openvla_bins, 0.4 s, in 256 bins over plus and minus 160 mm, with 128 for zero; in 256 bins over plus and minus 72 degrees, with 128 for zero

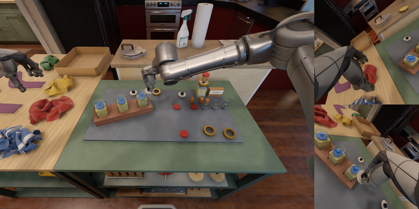R -40 -87 667, 0 71 71, -56 -59 59, 7, tips 16 34 134, 17 67 135, 7 48 70, -11 45 62. L -479 -91 495, -1 70 72, 10 72 -69, 78, tips 11 -4 134, 25 -97 136, 7 -98 135, -11 -98 131. Base. Head 0 46. Camera 599, 0 -69 -72

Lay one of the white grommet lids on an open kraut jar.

98 125 136 128 128 128 0 128 128 128 128 128 128 128 128 128 128 128 128 128 128 128 128 128 128 191 128 128 128 128 128 128 128 128 128 128 128 128 128 128 128 128 128
